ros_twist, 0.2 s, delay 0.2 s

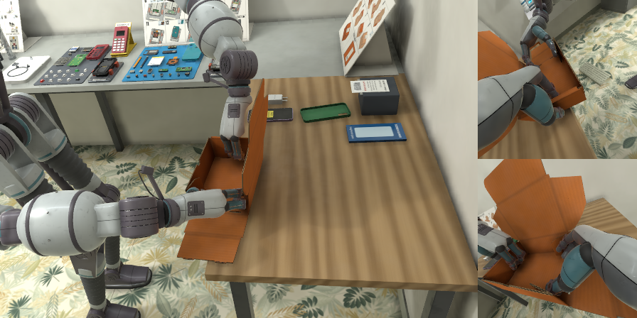R 564 -202 786, 13 80 -58, 99 -14 3, 79, tips 22 7 154, 30 112 155, 6 100 154. L 594 -14 781, 1 14 -99, 9 99 14, 4, tips 22 -42 152, 29 -65 154, 6 -67 151. Base. Camera 747 -985 1531, -12 77 -62, 99 6 -11

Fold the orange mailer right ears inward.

right_twist: {linear: {x: 0.021, y: 0.156, z: 0.118}, angular: {x: 0.01, y: -0.13, z: 0.06}}
right_gripper: {position: 0.079}
right_thumb: {thumb_x: 0.000, thumb_y: 0.019, thumb_z: 0.001}
right_index: {index_x: -0.002, index_y: -0.014, index_z: -0.001}
right_middle: {middle_x: 0.000, middle_y: -0.007, middle_z: 0.000}
left_twist: {linear: {x: 0.000, y: 0.000, z: 0.000}, angular: {x: 0.00, y: 0.00, z: 0.00}}
left_gripper: {position: 0.000}
left_thumb: {thumb_x: 0.000, thumb_y: 0.000, thumb_z: 0.000}
left_index: {index_x: 0.000, index_y: 0.000, index_z: 0.000}
left_middle: {middle_x: 0.000, middle_y: 0.000, middle_z: 0.000}
cmd_vel: {linear: {x: 0.000, y: 0.000}, angular: {z: 0.00}}
